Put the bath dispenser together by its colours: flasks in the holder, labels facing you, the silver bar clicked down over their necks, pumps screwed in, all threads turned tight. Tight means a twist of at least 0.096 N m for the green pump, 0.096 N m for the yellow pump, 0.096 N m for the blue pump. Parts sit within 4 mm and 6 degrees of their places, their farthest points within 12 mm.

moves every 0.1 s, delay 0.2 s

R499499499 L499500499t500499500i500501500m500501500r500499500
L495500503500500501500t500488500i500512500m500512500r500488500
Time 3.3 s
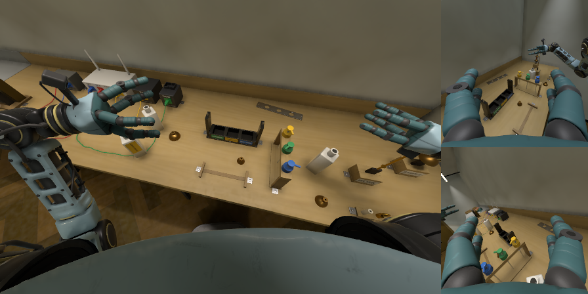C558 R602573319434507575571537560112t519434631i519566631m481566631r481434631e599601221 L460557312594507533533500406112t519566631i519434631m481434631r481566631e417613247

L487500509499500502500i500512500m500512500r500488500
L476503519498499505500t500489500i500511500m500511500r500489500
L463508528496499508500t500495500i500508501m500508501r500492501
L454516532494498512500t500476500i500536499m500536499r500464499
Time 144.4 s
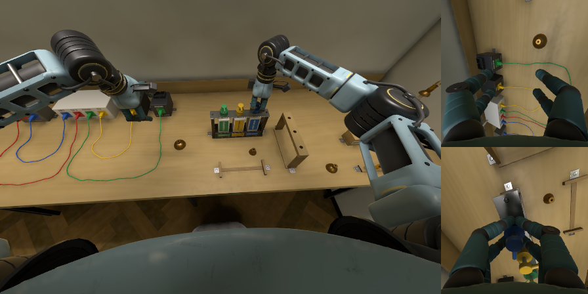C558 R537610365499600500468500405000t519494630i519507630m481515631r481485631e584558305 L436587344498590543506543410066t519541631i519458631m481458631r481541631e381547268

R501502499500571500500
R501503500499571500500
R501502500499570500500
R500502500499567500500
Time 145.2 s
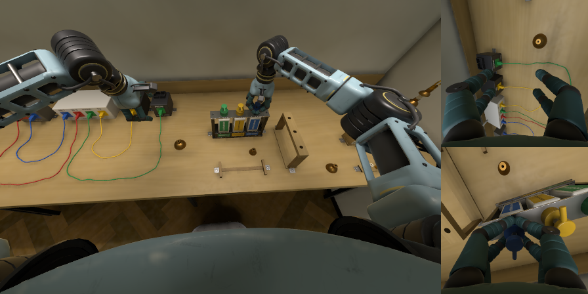C558 R537610365500600500403500524000t519494630i519507630m481514631r481485631e584560305 L436587344498590543506543410066t519541631i519458631m481458631r481541631e382547268

hold
hold
hold
hold
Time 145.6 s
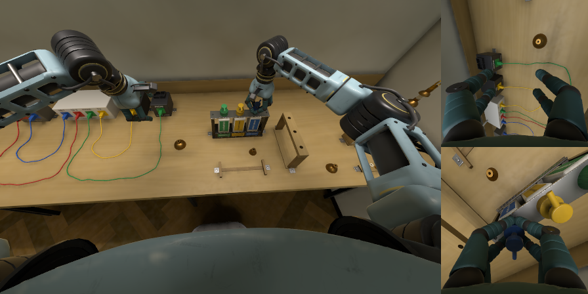C558 R537610365500600500416500555000t519494630i519507630m481514631r481485631e584561305 L436587344498590543506543410066t519541631i519458631m481458631r481541631e382547268

R502501499t499502498i500493496m500489495r500511496
R502501499500498500500t499492501i500505500m500499499r500501499
R501501499500494500500t499486501i500513501m500506500r500494500
R501501499500480500500t499486501i500514501m500507500r500494500
R501500499500465500500t500488501i500514502m500507501r500494501
R501499499500450500500t500496500i500507500m500504500
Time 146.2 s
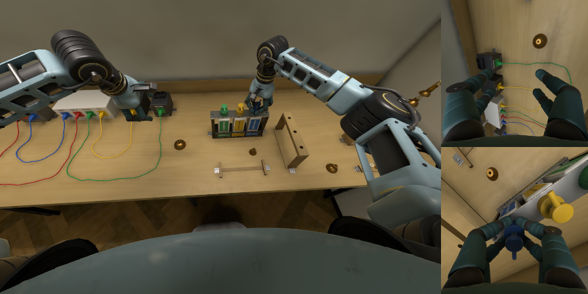C558 R537610365500600500415500553008t519487630i519511630m481516631r481483630e584560304 L436587344498591542506542410066t519541631i519458631m481458631r481541631e382547268

R501499499500440500500i500502500m500501500r500499500
R500499499500434500500t500502500i500499500
R500499499500432500500
R500499499500431500500
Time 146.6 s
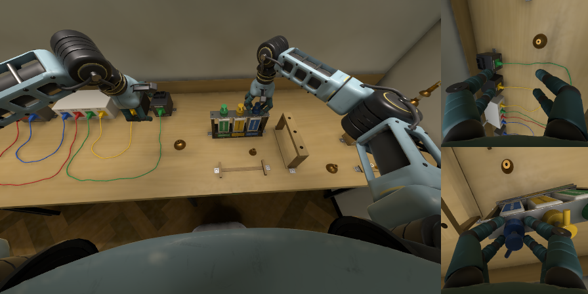C558 R537610365500600500400500507030t519477631i519523631m481522631r481478631e584560304 L436587343498591542506543410066t519541631i519458631m481458631r481541631e381547268

R500499498500431500500
R501500498500431500500
R501500498500432500500
R501500499501432500500
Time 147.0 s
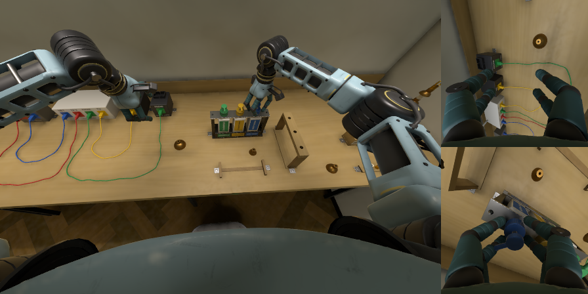C558 R537610365500600500425500434027t519479631i519522631m481522631r481478631e584559304 L436587343498591542506543410066t519541631i519458631m481458631r481541631e382547268

R500499499501432501500
R500499499500431500500
R500499499500431500500
R500499499500431500500
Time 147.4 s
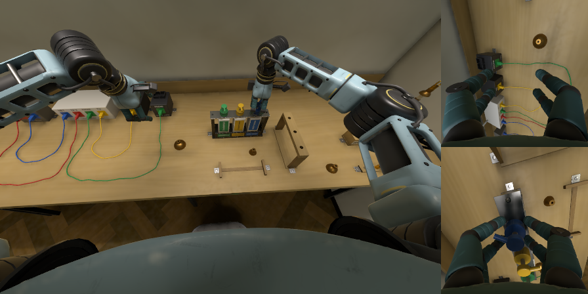C558 R537610365500600500493500400027t519479631i519522631m481522631r481478631e585558304 L436587343498591542506543410066t519541631i519458631m481458631r481541631e381547268

R500499499501431500500
R501499499501431500500
R501499499501431500500
R501500499500431500500
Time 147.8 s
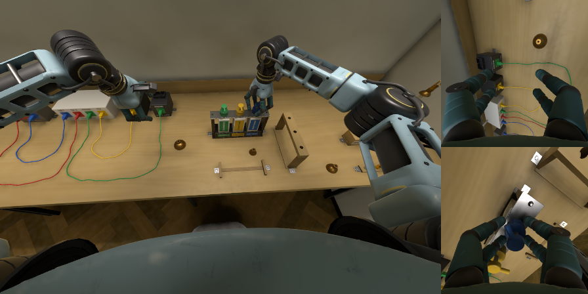C558 R537610365500600499558499419027t519479631i519522631m481522631r481478631e584557305 L436587343498591542506543410066t519541631i519458631m481458631r481541631e382547268

R500500498500432500500
R500500498500432500500
R500499498500431501500
R501499499500431501500
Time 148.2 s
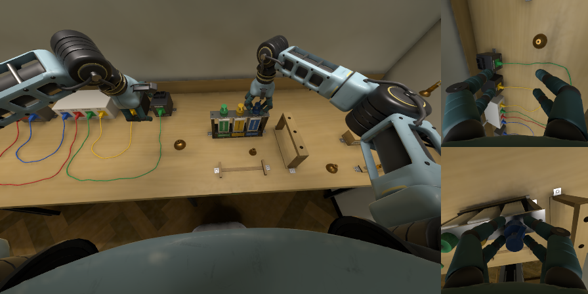C558 R537610365500600500600500494027t519479631i519522631m481522631r481478631e584557305 L436587343498591542506543410066t519541631i519458631m481458631r481541631e381547268

R501499499500431500500
R501500499501432500500
R500500499501431500500
R500499499500431500500
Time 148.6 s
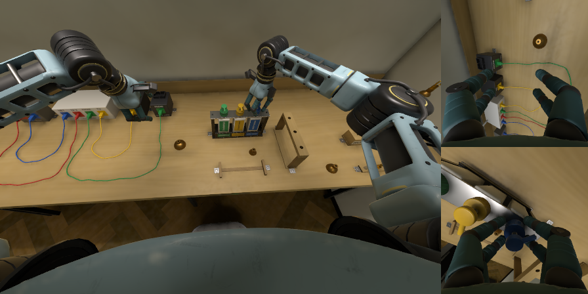C558 R537610365500600500574501567027t519479631i519522631m481522631r481478631e585556304 L436587343498591542506543410066t519541631i519458631m481458631r481541631e381547268

R501499499500432500500
R501499499500437500500
R501499499500446500500
R500499499500464500500
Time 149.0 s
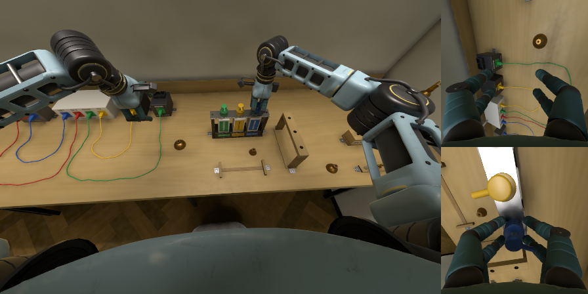C558 R537610365500600500505500600027t519479631i519522631m481522631r481478631e585556305 L436587343498591542506543410066t519541631i519458631m481458631r481541631e381547268

R500499499500481500500
hold
hold
hold
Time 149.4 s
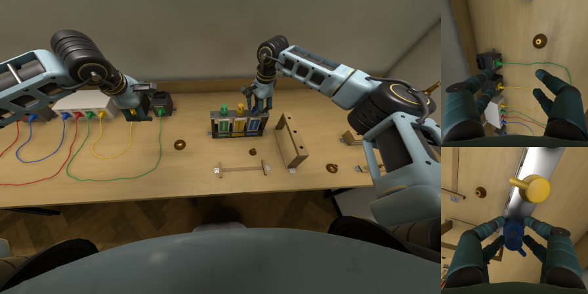C558 R537610365500600500457500590027t519479631i519522631m481522631r481478631e585555305 L436587343498591542506543410066t519541631i519458631m481458631r481541631e381547268

hold
R500500498500498500500t500505500i500495500m500495500r500504500
R500500498500496500500
R501500498500495500500t500505500i500495500r500504500
R501499499t500505500i500495500m500495500r500504500
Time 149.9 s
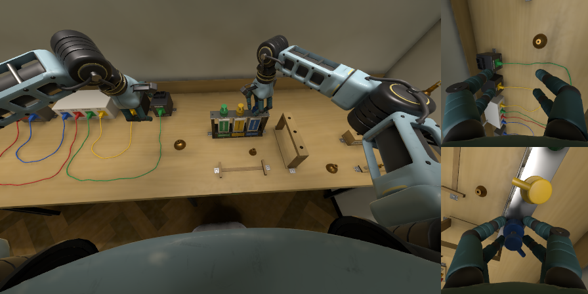C558 R537610365500600500455500589023t519481631i519520631m481520631r481480631e585555305 L436587343498591542506543410066t519541631i519458631m481458631r481541631e381547268

Ri500495500m500495500r500504500
R500499499500503500500r500504500
R500500499500517500500t500503499i500496499m500496499r500503499
R500500499500534500500t500507497i500489495m500489495r500510496e499499499
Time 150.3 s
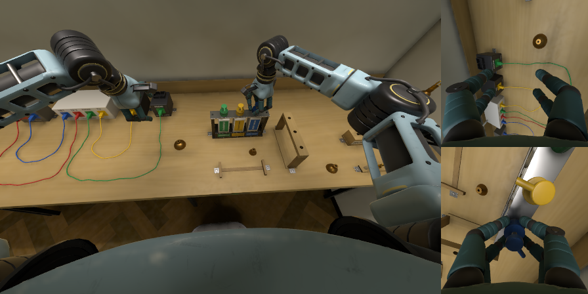C558 R537610365500600499452500588013t519486631i519515631m481516631r481484631e585555305 L436587343498591542506543410066t519541631i519458631m481458631r481541631e381547268

R501500499500550500500t500509496i500487494m500487494r500513495
R501499499500561500500i500488494m500487494r500512495
R501500499500567500500t500509496i500487494m500487494r500513494
R500500498500569500500t500510496i500485493m500485493r500515493
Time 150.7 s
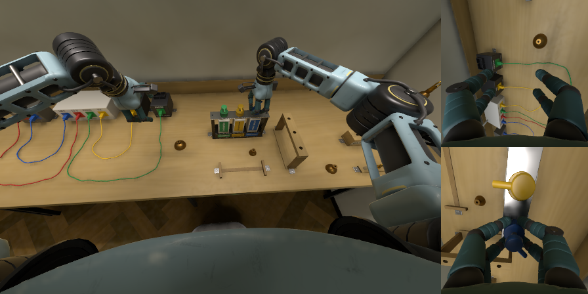C558 R537611365500600499480501598008t519488630i519512630m481513630r481486630e585556304 L436588343498591542506543410066t519541631i519458631m481458631r481541631e381547268

R500500498500570500500r500516493
R500500498500570500500i500485493m500485493
R501499499500570500500
R501499499500570500500
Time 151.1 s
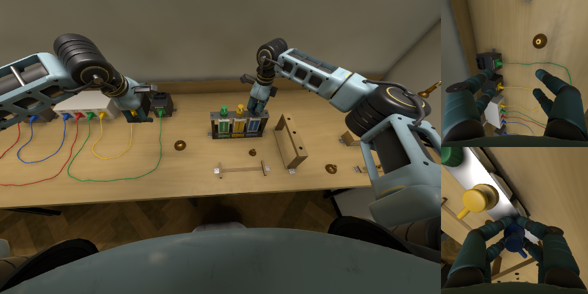C558 R537612365500600499563501578006t519490630i519511630m481512630r481487630e585557304 L436588343498591542506542410066t519541631i519458631m481458631r481541631e381547268

R500499499500570500500
R500500499500570500500
R500500499500570500500
R500500499500570500500
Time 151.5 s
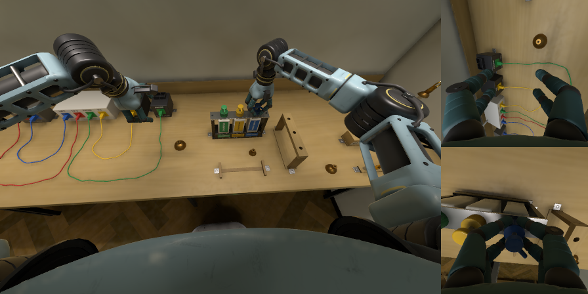C558 R537612365499600499600501509006t519490629i519511630m481512630r481487630e585558304 L436588343498591542506543410066t519541631i519458631m481458631r481541631e381547268

R500499498500569500500
R500499498500569500500
R501499498499570500500e498500501
R501500499499570500500
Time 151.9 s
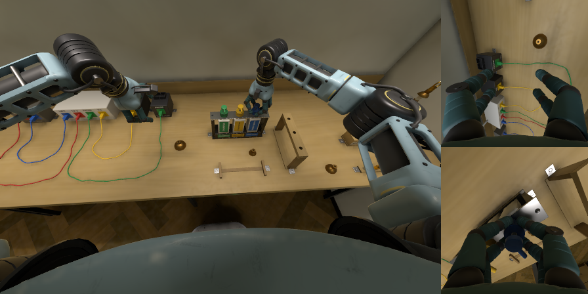C558 R537612365499600500582500443005t519490629i519511630m481512630r481487630e585559304 L436588343498591542506543410066t519541631i519458631m481458631r481541631e381547268

R500500499499570500500
R500500499500570500500
R500500499500570500500
R500500499500570500500
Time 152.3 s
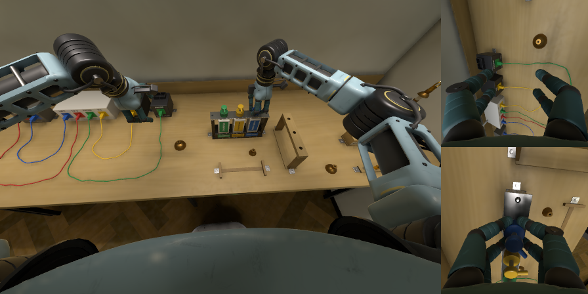C558 R537612365499600499516500401005t519490629i519511630m481512630r481487630e585559304 L436588343498591542506543410066t519541631i519458631m481458631r481541631e381547268

R500500499499570500500
R500500499499570500500
R500500499499570500500
R501500499500570500500
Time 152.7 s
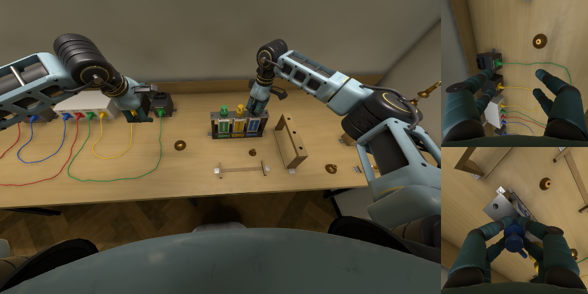C558 R537612365500600500440500420005t519490629i519511630m481512630r481487630e584560304 L436588343498591542506543410066t519541631i519458631m481458631r481541631e381547268

R501500499500570500500
R501500499500569500500
R500500499500564500500
R500500499500555500500
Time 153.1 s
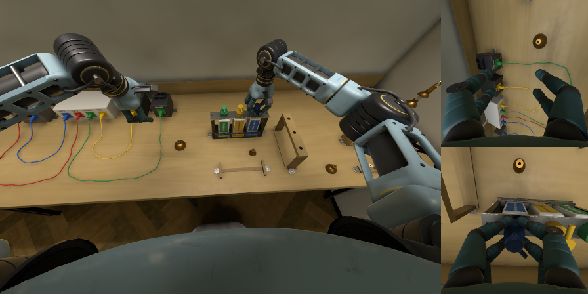C558 R537612365500600500400500498005t519490629i519511630m481512630r481487630e584561304 L436588343498591542506543410066t519541631i519458631m481458631r481541631e381547268

R501500499500537500500t499508497i501485493m501485494r501516493
hold
R501500498500507500500t499506498i501487495m501488495r501513494
Rt499504498i501490496m501490496r501511495
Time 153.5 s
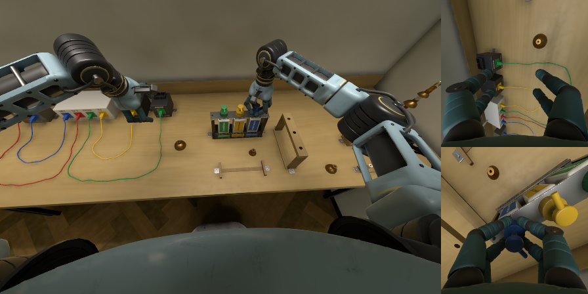C558 R537613365500600500415500553005t519490630i519511630m481512630r481487630e584562304 L436588343498591542506543410066t519541631i519458631m481458631r481541631e381547268

Ri501490496m501490496r501511495
Rt499505498i501490496m501490496r501511496
Rt500503499i501495498m501495498r501506498
R500499499t500501500i500500501m500501500r500501500
R500499499500499500500t500498500i500502500m500502500r500498500
R501499499500497500500t500496500i500504500m500504500r500496500
R501499499500488500500t500492500i500507499m500506500r500493500
